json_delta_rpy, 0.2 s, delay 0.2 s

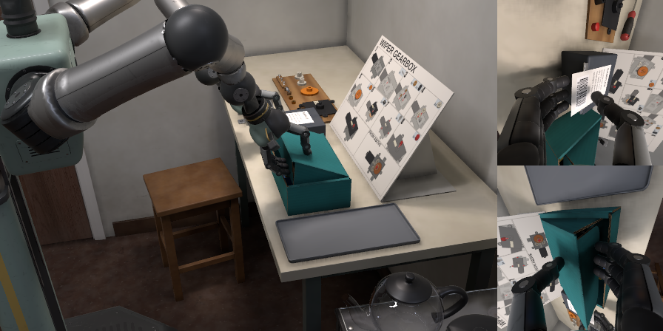R 584 -159 917, 52 0 -85, -85 12 -52, 45, tips 0 -34 145, 23 31 147, 0 29 146, -23 29 147. L 627 120 885, 71 -8 -70, 69 -9 71, 34, tips 0 26 145, 23 -25 146, 0 -25 146, -23 -25 147. Base. Camera 199 -1228 1579, 21 83 -51, 96 -28 -6

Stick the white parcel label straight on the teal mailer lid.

{"right": {"grip": 0.24}, "left": {"grip": 0.12, "thumb": {"thumb_x": 0.0, "thumb_y": -14.7, "thumb_z": -0.2}, "index": {"index_x": 0.0, "index_y": 6.0, "index_z": 0.0}, "middle": {"middle_x": 0.0, "middle_y": 6.5, "middle_z": 1.2}, "ring": {"ring_x": 0.0, "ring_y": 7.3, "ring_z": -0.1}}}
